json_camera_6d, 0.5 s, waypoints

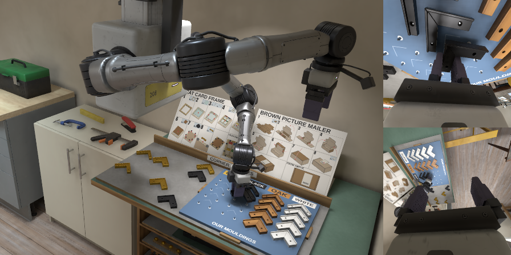R 316 -49 881, -7 90 43, -53 33 -78, 94. L 187 262 1430, -7 90 43, 22 43 -87, 21. Base. Camera 902, 7 -90 -43
{"right": {"position": [0.316, -0.049, 0.881], "rotation": [0.844, 0.282, -0.456, -0.531, 0.331, -0.780], "gripper": 0.094}, "left": {"position": [0.187, 0.262, 1.430], "rotation": [0.973, -0.035, 0.230, 0.222, 0.432, -0.874], "gripper": 0.021}, "base": [0.000, 0.000, 0.000]}

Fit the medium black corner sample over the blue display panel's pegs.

{"right": {"position": [0.315, -0.048, 0.881], "rotation": [0.844, 0.282, -0.456, -0.531, 0.332, -0.780], "gripper": 0.094}, "left": {"position": [0.187, 0.269, 1.434], "rotation": [0.973, -0.035, 0.229, 0.222, 0.433, -0.874], "gripper": 0.000}, "base": [0.000, 0.000, 0.000]}
